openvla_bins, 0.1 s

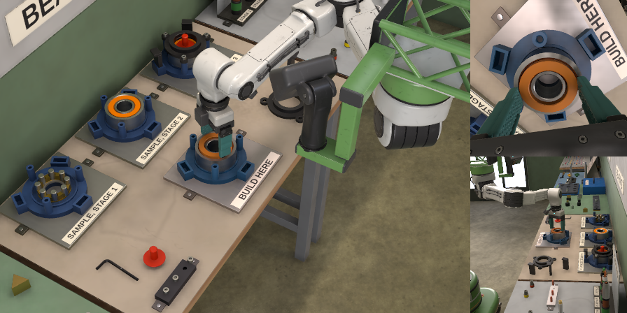R -47 -40 1791, 0 68 74, 51 64 -58, 78. Base. Camera 1364, 0 -68 -73

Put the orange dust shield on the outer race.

128 128 128 128 128 128 154 128 128 128
